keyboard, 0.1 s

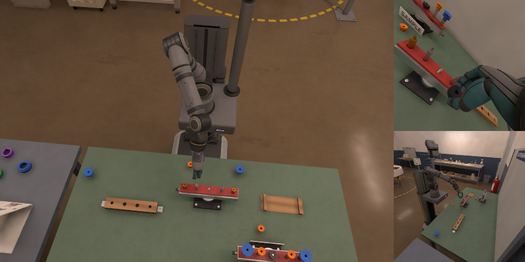R 19 958 429, 0 100 0, -16 0 -99, 22, tips 13 21 104, 17 57 105, 3 55 105. Base. Camera 1109, 1 84 55, 100 -1 0

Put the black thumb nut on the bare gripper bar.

> d8 f2 s14 q2 x15
